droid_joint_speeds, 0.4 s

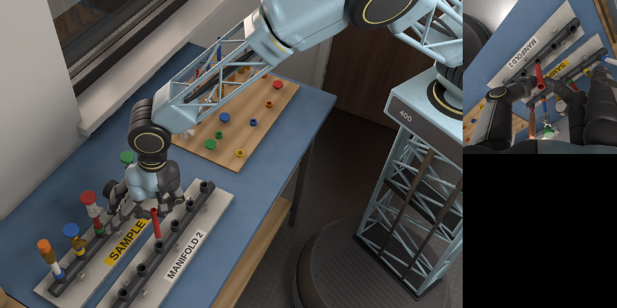R joints 5 48 -20 90 22 41 -14, 781 -241 221, 6 -3 -100, 94 -34 7, 8, tips 0 -16 175, 30 107 171, 0 16 177, -30 95 177. Torso joints 709. Base. Camera 1024 362 1154, -40 -52 -75, -81 59 2

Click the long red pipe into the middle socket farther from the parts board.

[0.01, 0.06, 0.03, -0.01, 0.02, -0.06, 0.00, 1.00, 0.000, 0.000, 0.000, 0.000, 0.000, 0.000, 0.000, 0.000, 0.000, 0.000, 0.000, 0.000, 0.000, 0.000, 0.000, 0.000]
